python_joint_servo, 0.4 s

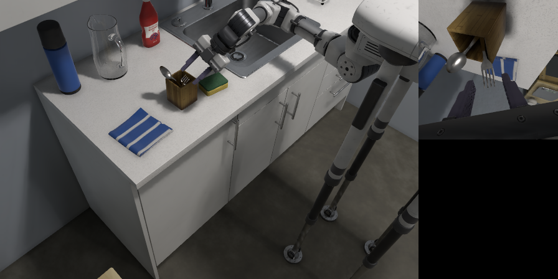R joints 11 89 -66 120 -112 82 3, 593 418 156, 36 59 -72, -87 -7 -49, 46. Torso joints 603. Camera -77 1026 909, 44 -47 -77, -71 -71 2
arm.servo_j([0.197, 1.553, -1.154, 2.099, -1.958, 1.431, 0.053])
arm.gripper.move(0.046)
torso.move(0.603)

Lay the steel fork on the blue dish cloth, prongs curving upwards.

arm.servo_j([0.180, 1.538, -1.188, 2.075, -1.993, 1.405, 0.048])
